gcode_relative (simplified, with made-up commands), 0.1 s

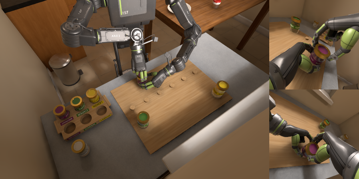R 430 -30 949, 0 1 -100, 100 -7 0, 53, tips 17 12 124, 24 79 125, 7 80 125, -10 43 55, -22 42 50. L 430 -22 894, -44 -75 -49, -86 51 0, 52, tips 16 -16 124, 24 -83 126, 7 -82 126, -10 -43 56, -22 -41 51. Base. Camera 979 -170 1650, -55 9 -83, 22 97 -4

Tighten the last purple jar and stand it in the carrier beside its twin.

T1 G91 G1 X-0.6 Y-0.5 Z-0.1 A0.1 B-0.1 C-11.3 S37.4
T2 G91 G1 X0.0 Y0.0 Z0.0 A0.0 B0.0 C0.0 S37.4
